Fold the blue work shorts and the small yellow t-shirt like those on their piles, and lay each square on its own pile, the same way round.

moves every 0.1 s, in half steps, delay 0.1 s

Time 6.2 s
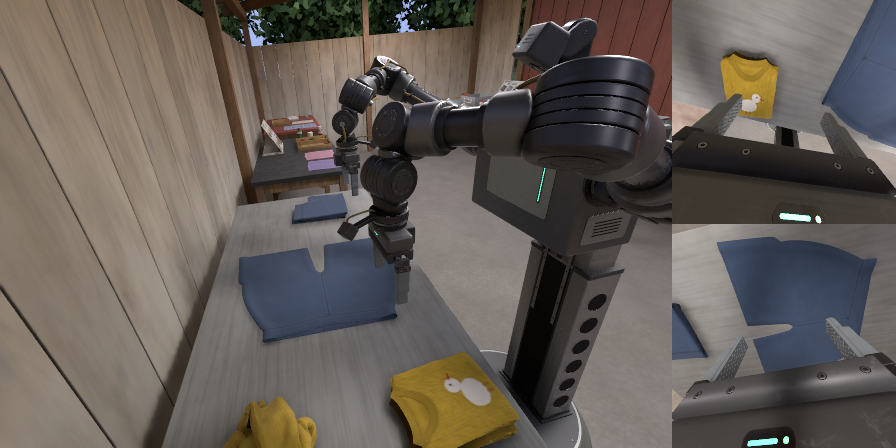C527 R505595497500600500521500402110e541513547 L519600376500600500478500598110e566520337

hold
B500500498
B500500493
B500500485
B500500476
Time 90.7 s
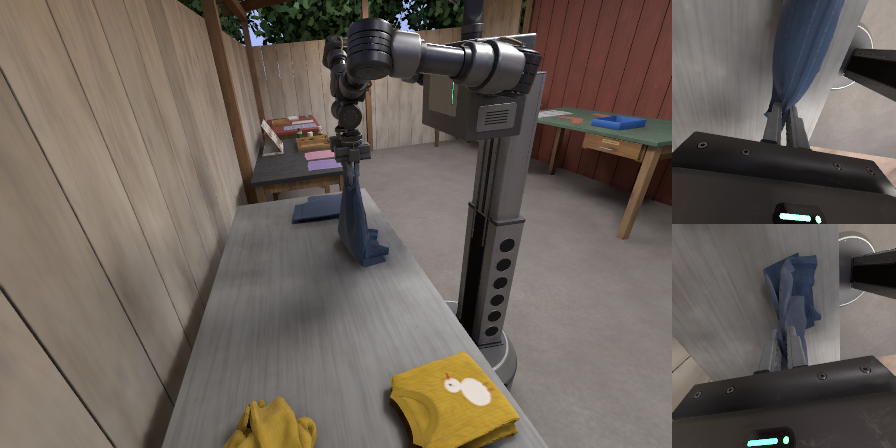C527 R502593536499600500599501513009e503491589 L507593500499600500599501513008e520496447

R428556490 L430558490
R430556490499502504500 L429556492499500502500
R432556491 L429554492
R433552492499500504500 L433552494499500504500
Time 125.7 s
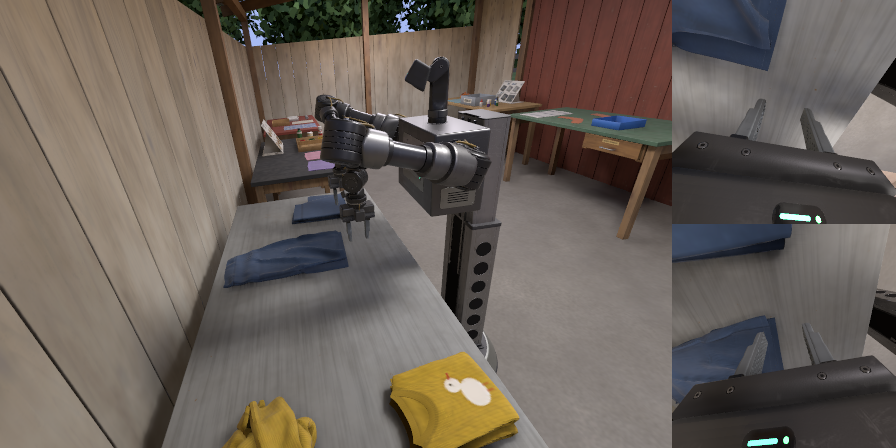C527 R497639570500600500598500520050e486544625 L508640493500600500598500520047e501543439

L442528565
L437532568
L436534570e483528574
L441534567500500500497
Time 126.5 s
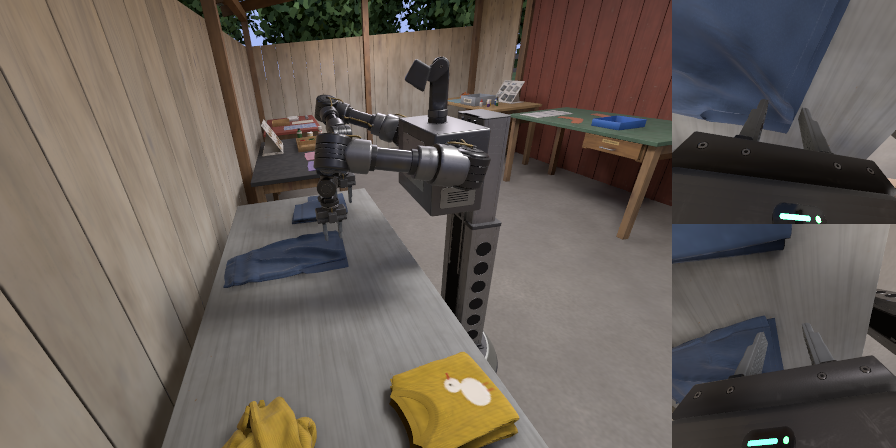C527 R497639571500600500598500520050e486544625 L485653519500600499598500520044e494556465

L488538524
L494540519
L495538515
L496532511
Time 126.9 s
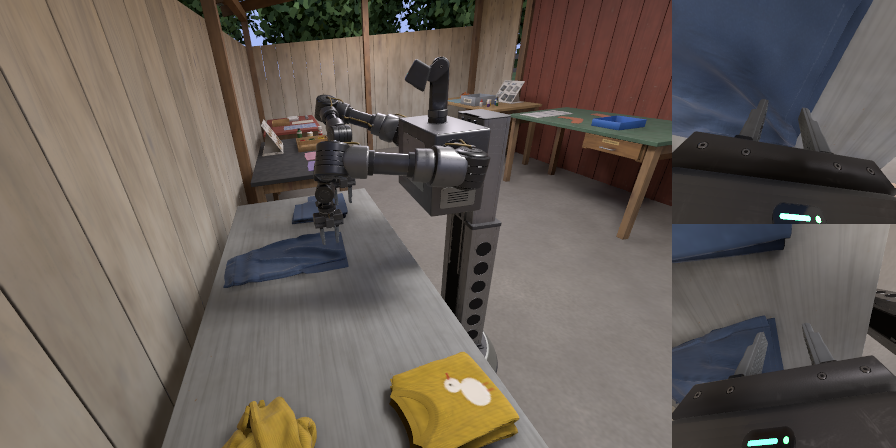C527 R497639571500600500598500520050e486544625 L482661525500600500598500520044e493563472

L498524508
L500516500
L500508492
L503504484
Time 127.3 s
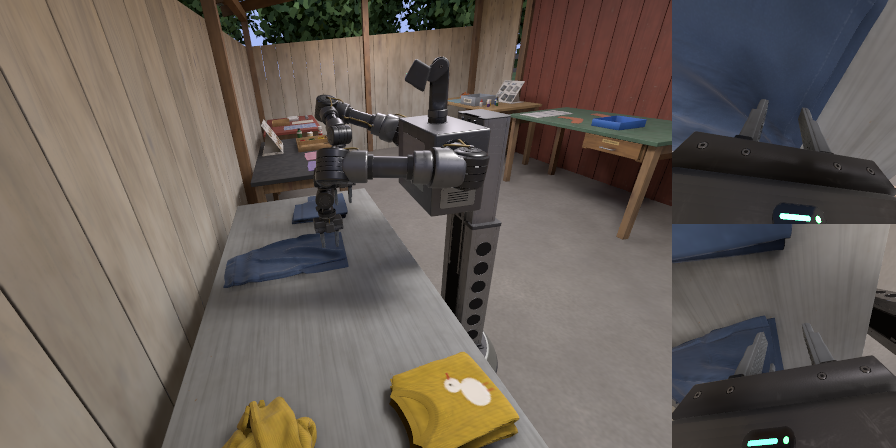C527 R497639571500600500598500520050e486544625 L481667526500600500598500520044e493568474

L505504478e499494483
L505502477
L505500477
L506500475
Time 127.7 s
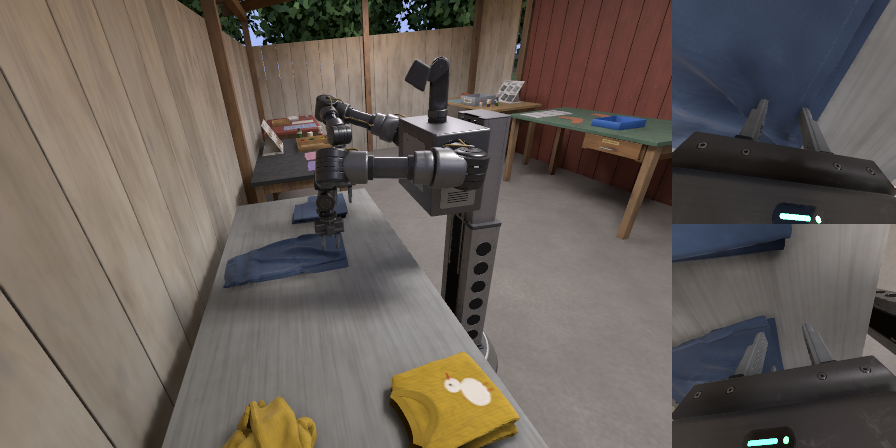C527 R497639571500600500598500520050e486544625 L482668522499600500598501520044e493567471

L504500474
L505500472
L507500473
L507500471
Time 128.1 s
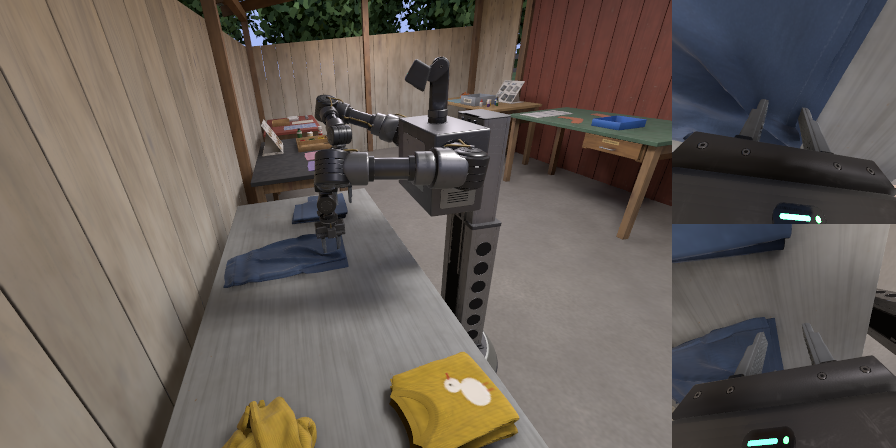C527 R497639571500600500598500520050e486544625 L483668517499600500598501520044e493567465

L506502468
L506502466
L508500469
L508500469
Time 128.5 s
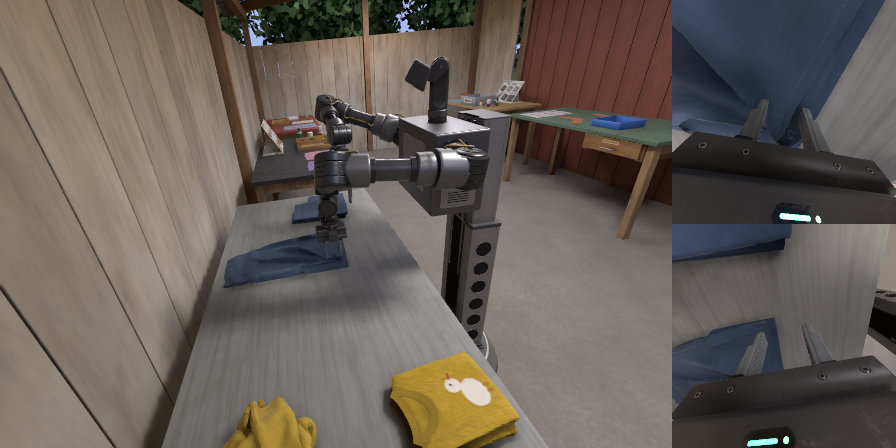C527 R497639571500600500598500520050e486544625 L484668510499600500598501520044e493567459

L506500468
L506500468
L507500471e504492480
L506500475
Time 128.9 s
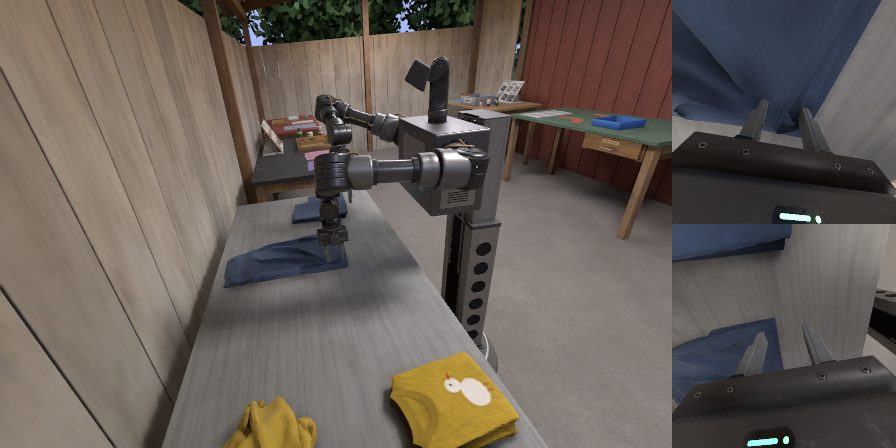C527 R497639571500600500598500520050e486544625 L485668504499600500598501520044e493566453

L505500477
L505500477
L505498478
L504494482
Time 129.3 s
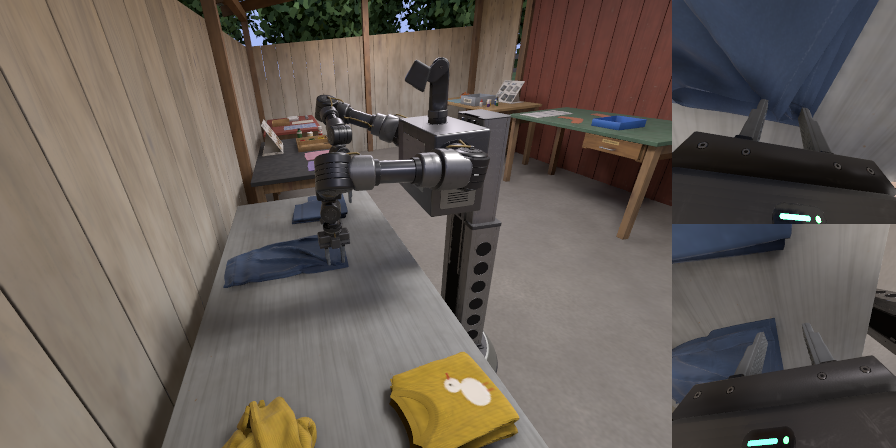C527 R497639571500600500598500520050e487544625 L487668499499600500598501520044e494565448

L503486484
L504480487
L504476487
L503478490
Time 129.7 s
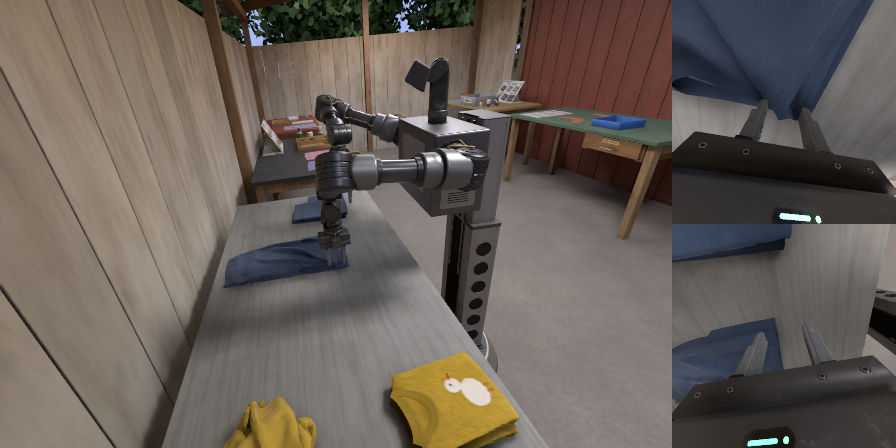C527 R497639571500600500598500520050e487544625 L487666495499600500598501520044e495563444

L500482492
L501490496
hold
hold
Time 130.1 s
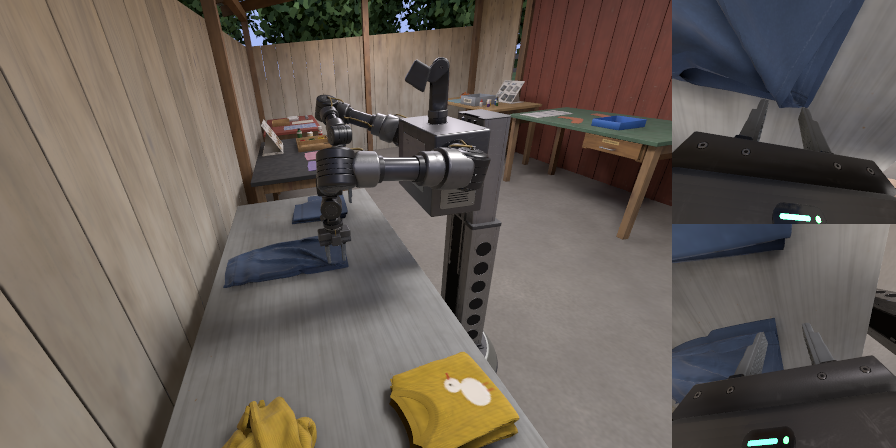C527 R497639571500600500598500520050e487544625 L488662493499600500598501520044e496560442

hold
R499500497500486500500 L498500499500500500504
R495502494500474500503 L498498499500500500509
R492506491500468500500 L497496497
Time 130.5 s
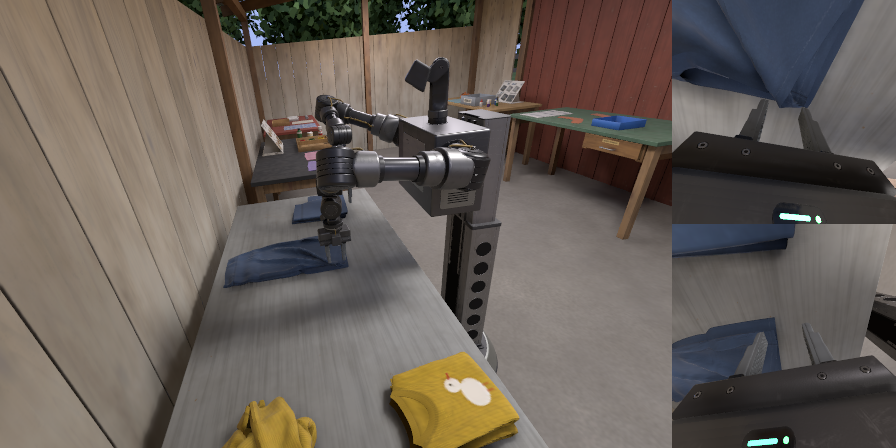C527 R497639570500600500596500526050e486544625 L487662493500600500598501520044e496560442

R490508486500468500500 L497494497500500500511
R485510481500468500500 L495492496
R482510478500468500500 L495488494500500500504
R481512475500468500500 L494486494
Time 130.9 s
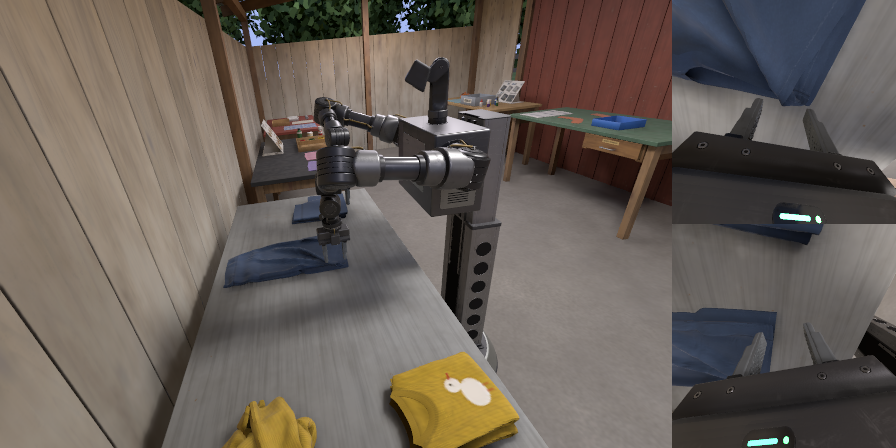C527 R495641567500600500588500548053e485547622 L487661493500600500598501520061e496559442

R479516473500468500500 L492486493500500500504
R478518470499468502503 L490486493
R476518469499470502500e489508469 L490486491500500500505
R474520469500470500500 L492484491
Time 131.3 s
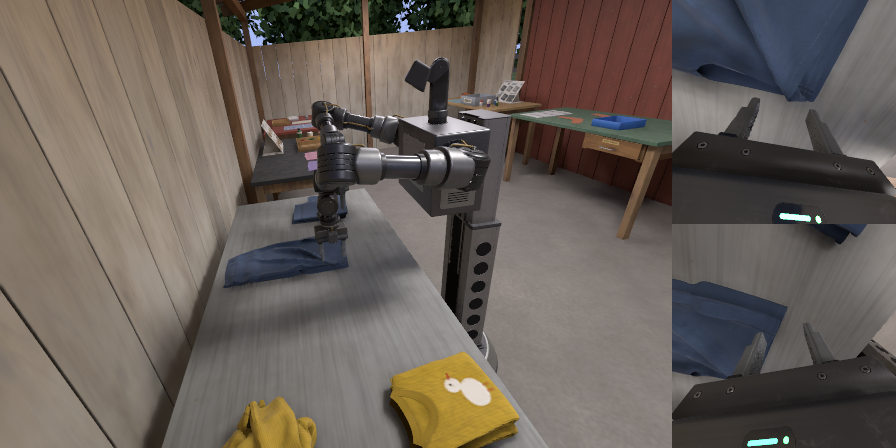C527 R490644561500600500574500567054e482550617 L485658491500600500598501520070e497557440

R475520467500468500500 L490484491500500500504
R477522467500468500500 L490484493
R476522469499468502500 L490482493500500500504
R478524470499468502500 L490482491
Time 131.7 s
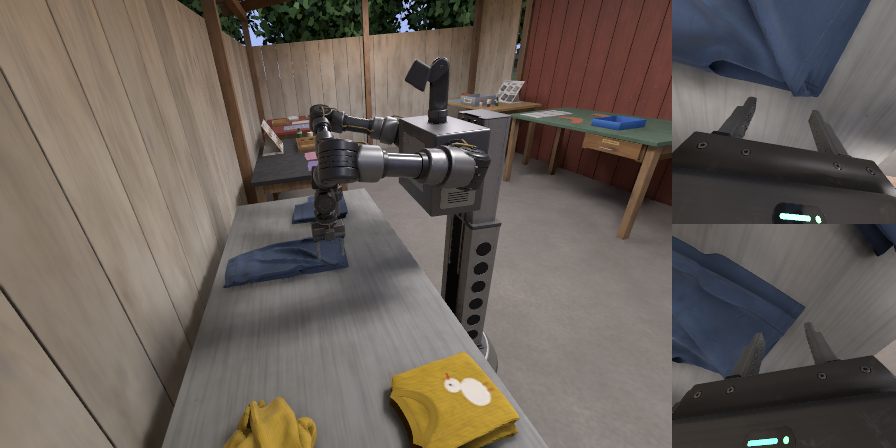C527 R485649554500600500556500583056e480553610 L483654489500600500598500520078e498555439

R479524473500468500503 L490482491500500500504
R483524474500468500500 L490484491
R486522479500470500504 L490486491500500500505
R489524482500468500500 L490486493
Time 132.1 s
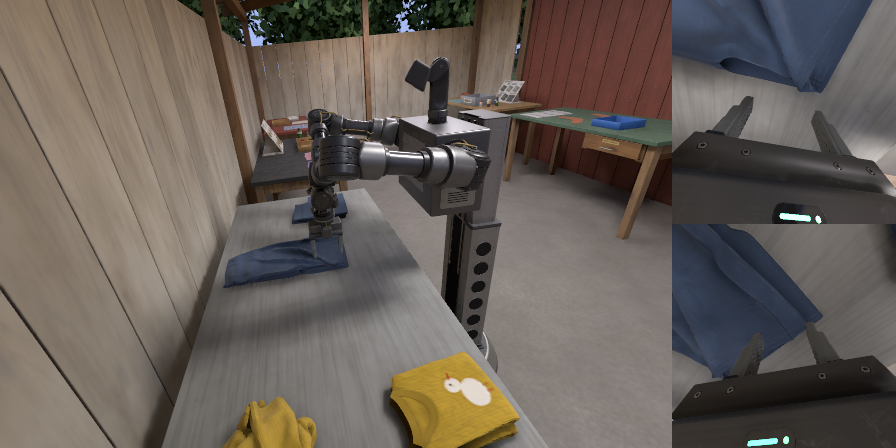C527 R480654548500600500535500594060e478557603 L481651487500600500598500520087e499552437

R492524485497468501500 L492486493500500500504
R495526488497468501500 L494486494e504484501
R497530491500470500500 L495488494500500500504
R499536491500470500500 L495490496
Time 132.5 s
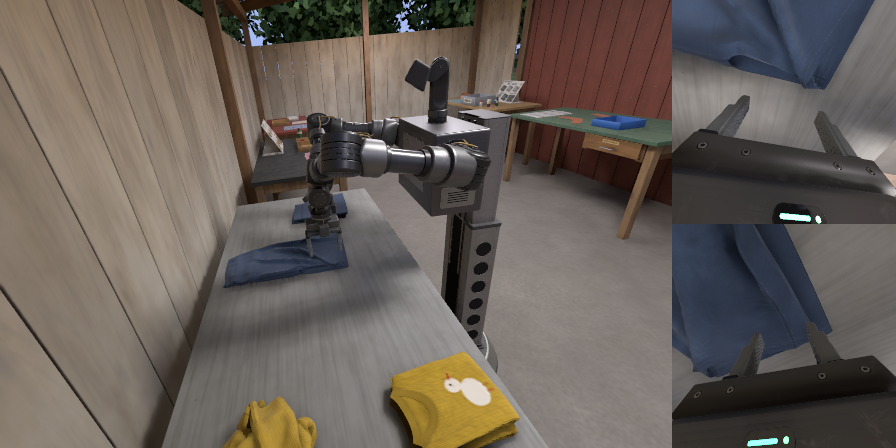C527 R479659545500600500512500599060e477560600 L479648486500600500598500520095e500550436

R499536491500468500500e497518482 L495494496500500500505
R498530493500468500500e498512487 L497496497
R497522497499470502500e499508489 L499496497
R500510500499482502500
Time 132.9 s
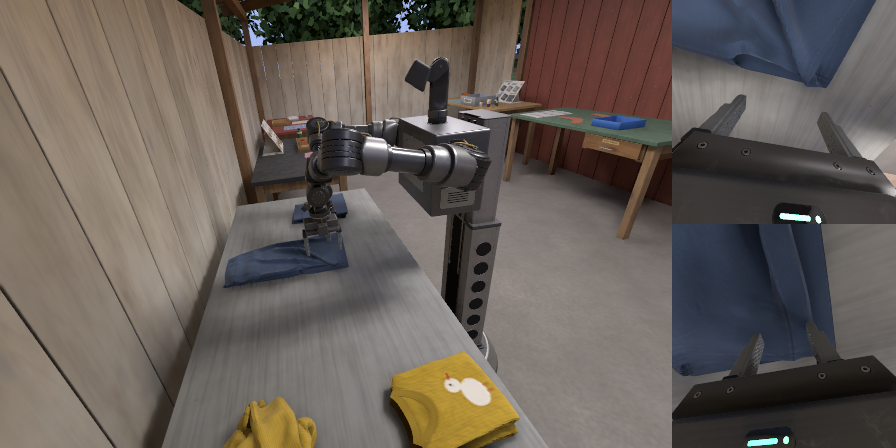C527 R478666544500600500489500599060e476564596 L478646485500600500598500520100e501548436

R502502501500494500500
hold
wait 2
R500502500
R500504500
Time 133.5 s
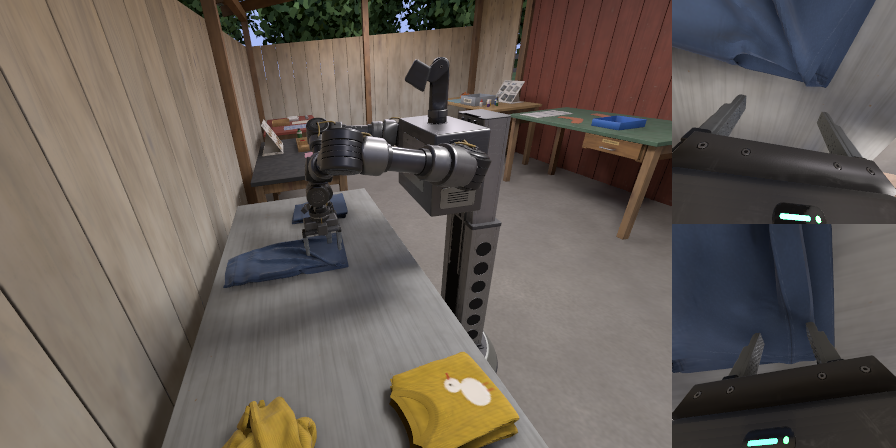C527 R478667544500600500483500599060e476565595 L478646485500600500598500520100e501548436

R500506500
R500506500
R500506500
R500506500
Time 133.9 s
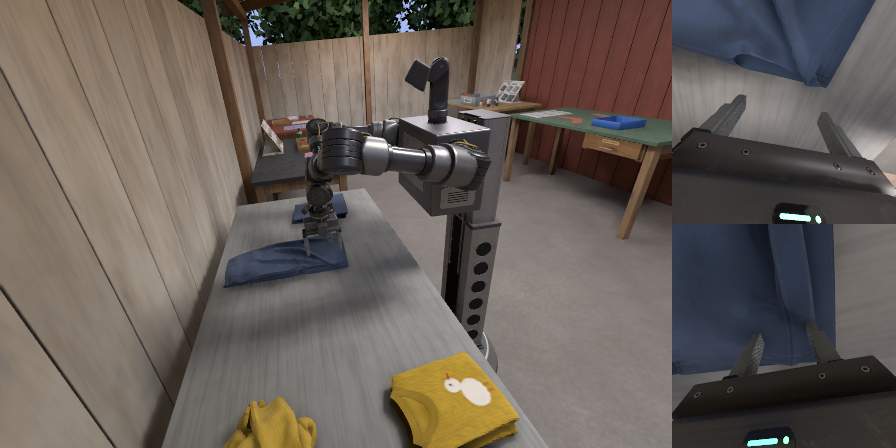C527 R478668544500600500483500599060e476566595 L478646485500600500598500520100e501548436

R500504500
R500504500
R500506500
R500506500500500500493
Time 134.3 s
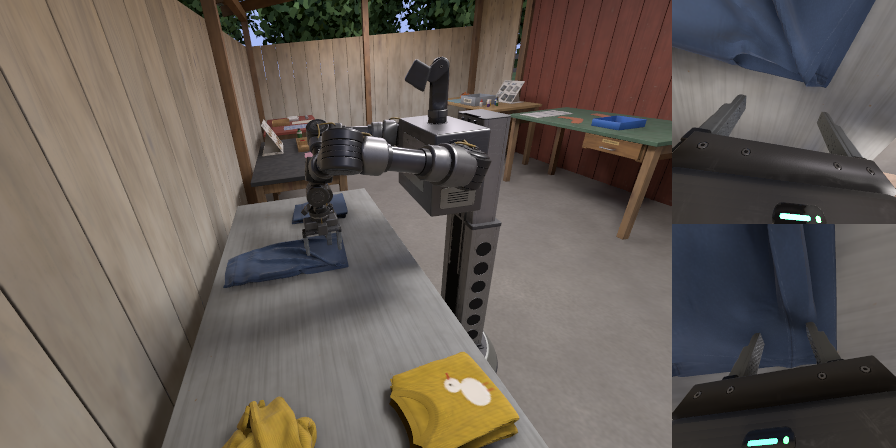C527 R478669544500600500483500599060e476566595 L478646485500600500598500520100e501548436

R500504500
R500504500
R500504500500500500504
hold
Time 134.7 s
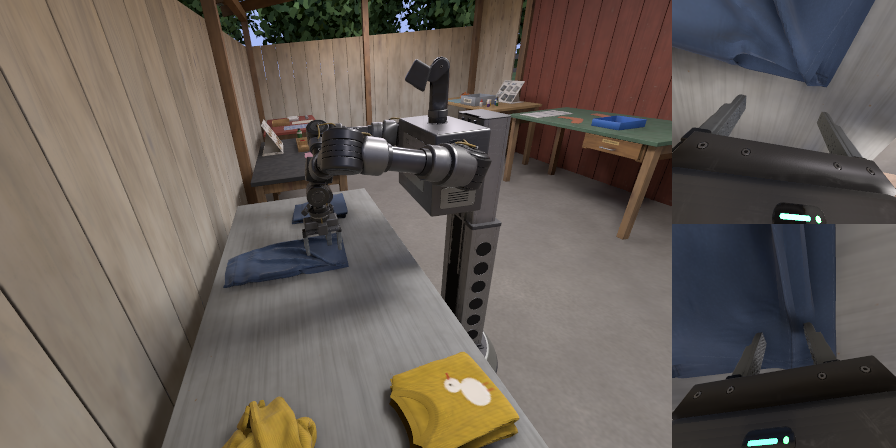C527 R478670544500600500483500599053e476567595 L478646485500600500598500520100e501548436

hold
R502506501500500500494
hold
R500504500
R499504502
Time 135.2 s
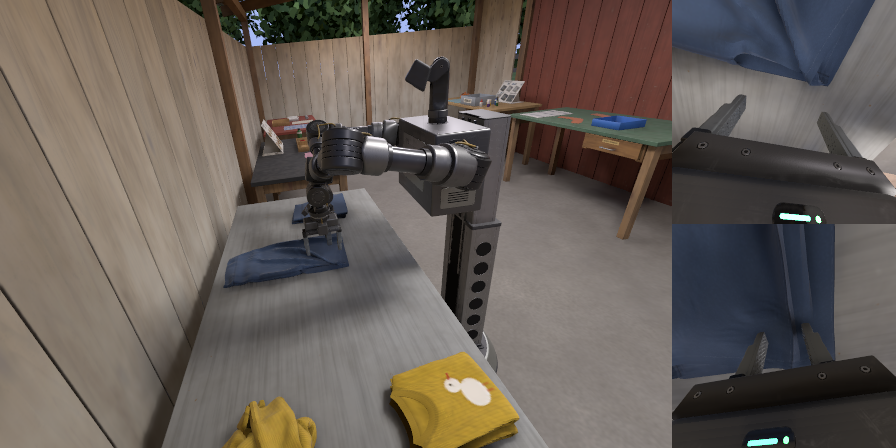C527 R478670544500600500483500599048e476567595 L478646485500600500598500520100e501548436

R499504502500500500495
hold
hold
hold
R502506501500500500494
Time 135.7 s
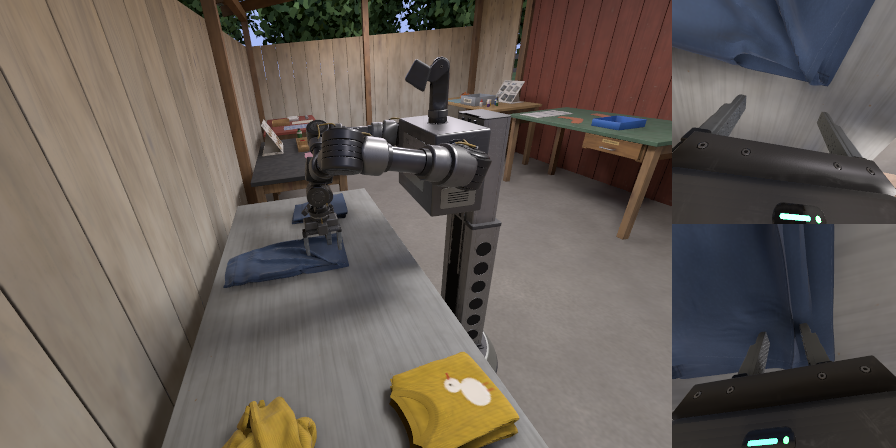C527 R478670544500600500483500599044e476567595 L478646485500600500598500520100e501548436

hold
hold
R499504502
R499504502501500498495
hold
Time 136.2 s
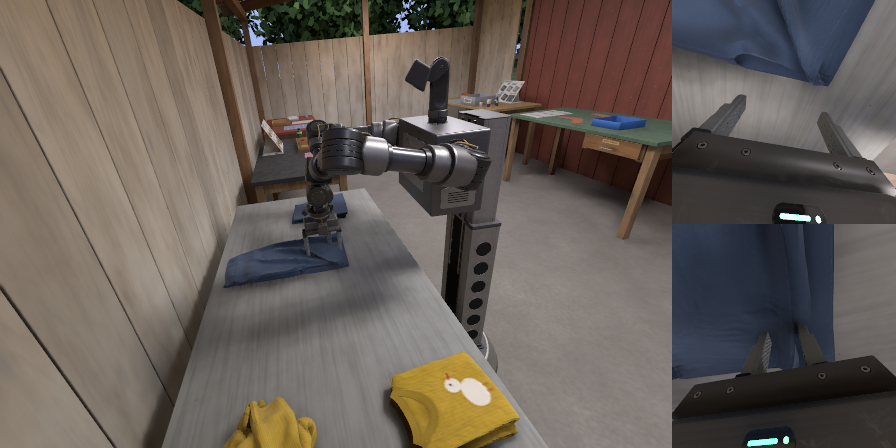C527 R478670544500600500483500599038e476567595 L478646485500600500598500520100e501548436

R502504501500500500500
hold
R500506500500500500494
hold
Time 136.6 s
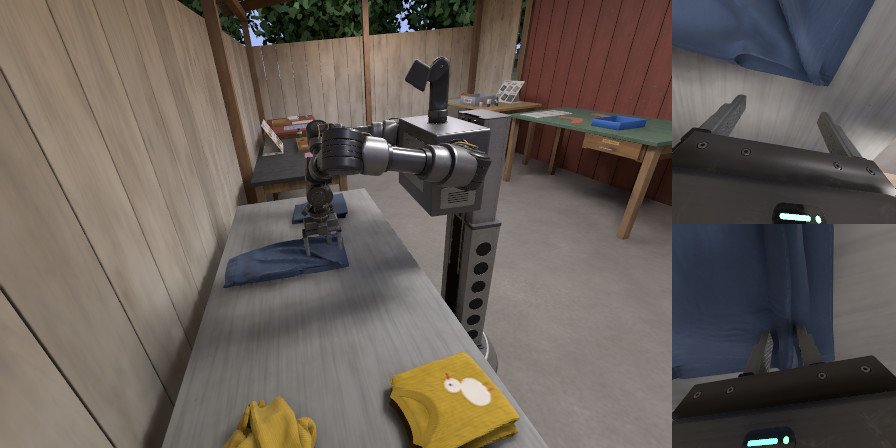C527 R478670544500600500483500599034e476567595 L478646485500600500598500520100e501548436

R502504501
hold
R500504500500500500495
hold
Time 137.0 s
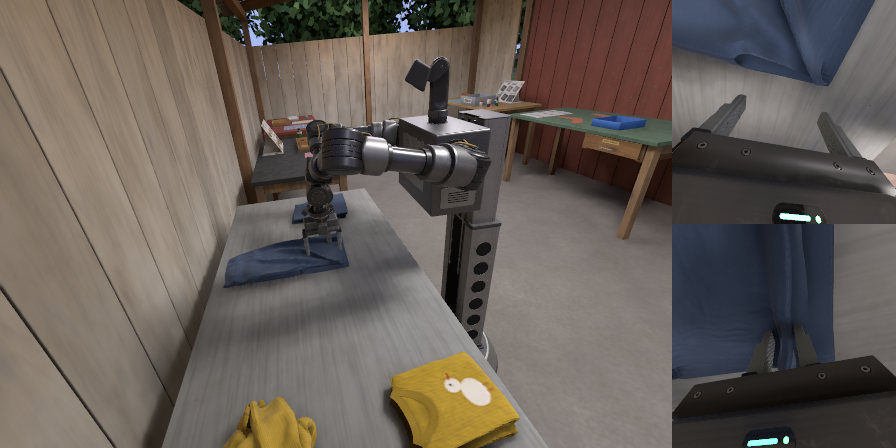C527 R478670544500600500483500599024e476567595 L478646485500600500598500520100e501548436

R501506503
hold
R501504503501500498494
hold
R500506500
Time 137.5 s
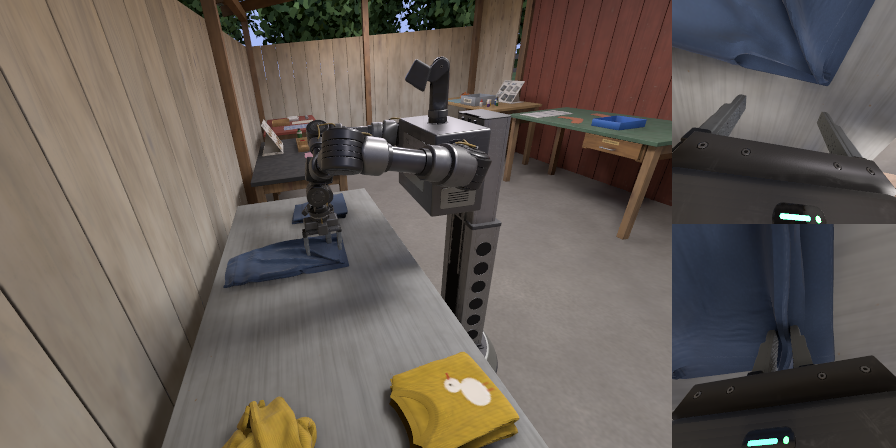C527 R478670544500600500483500599019e476567595 L478646485500600500598500520100e501548436

hold
R500504500500500500495
hold
hold
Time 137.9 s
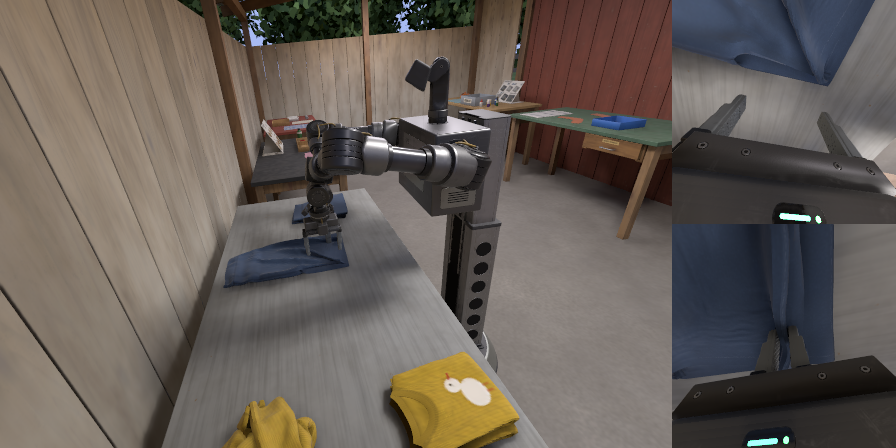C527 R478670544500600500483500599015e476567595 L478646485500600500598500520100e501548436

hold
R502506501500500500495
hold
R500504500
